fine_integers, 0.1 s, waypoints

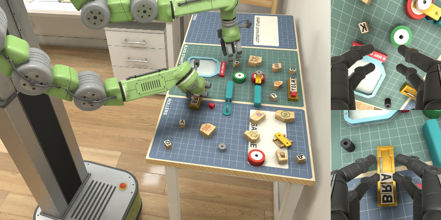R 504 269 53, 1 66 -75, 100 -2 0, 30, tips 18 -23 146, 18 23 146, -18 18 148, -18 -18 147. L 596 461 107, 12 7 -99, 51 -86 0, 37, tips 18 26 147, 18 -27 147, -18 -27 147, -18 27 146. Base. Camera 776 -738 916, -28 68 -68, 94 33 -6
50447,26917,5313,-18258,-17913,-6848,2984,1842,-2290,14647,1842,2294,14644,-1842,1834,14784,-1842,-1758,14722,59645,46060,10679,-29862,-8176,-2067,3702,1842,2615,14659,1842,-2687,14658,-1842,-2664,14666,-1842,2680,14637,0,0,0

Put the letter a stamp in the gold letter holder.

50514,26931,5008,-18262,-17908,-6852,2953,1842,-2303,14650,1842,2318,14651,-1842,1025,14559,-1842,-1069,14510,59666,46058,10641,-29944,-8006,-2207,3698,1842,2675,14658,1842,-2741,14652,-1842,-2673,14660,-1842,2752,14658,-6,0,0
